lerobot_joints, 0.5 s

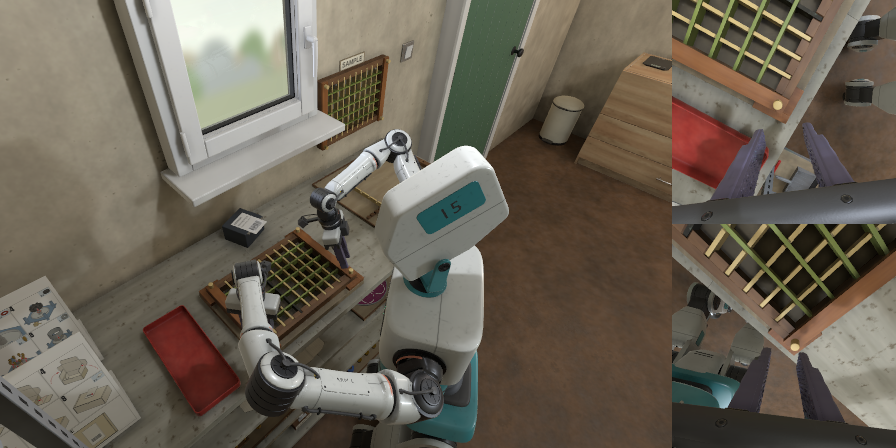R joints 132 49 -125 119 -54 87 50, 311 -227 148, -28 -3 -96, 13 -99 -1, 35. L joints 121 24 -116 92 -62 79 -24, 471 107 154, 0 1 -100, -99 -12 0, 50. Torso joints 316. Base. Camera 136 623 1147, 17 -70 -69, -96 -26 2
{"right_j1.pos": 132.0, "right_j2.pos": 48.6, "right_j3.pos": -125.0, "right_j4.pos": 119.3, "right_j5.pos": -54.0, "right_j6.pos": 86.8, "right_j7.pos": 50.0, "right_grip.pos": 27, "left_j1.pos": 121.2, "left_j2.pos": 23.8, "left_j3.pos": -115.8, "left_j4.pos": 92.2, "left_j5.pos": -61.7, "left_j6.pos": 78.6, "left_j7.pos": -24.3, "left_grip.pos": 39, "t1.pos": 316.0, "forward.pos": 0.0, "left.pos": 0.0, "turn_left.pos": 0.0}

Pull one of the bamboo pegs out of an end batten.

{"right_j1.pos": 131.9, "right_j2.pos": 64.6, "right_j3.pos": -123.8, "right_j4.pos": 130.2, "right_j5.pos": -63.5, "right_j6.pos": 84.1, "right_j7.pos": 84.8, "right_grip.pos": 27, "left_j1.pos": 118.5, "left_j2.pos": 13.8, "left_j3.pos": -117.6, "left_j4.pos": 76.7, "left_j5.pos": -58.4, "left_j6.pos": 79.0, "left_j7.pos": -9.0, "left_grip.pos": 39, "t1.pos": 316.1, "forward.pos": -0.3, "left.pos": 0.1, "turn_left.pos": 0.0}
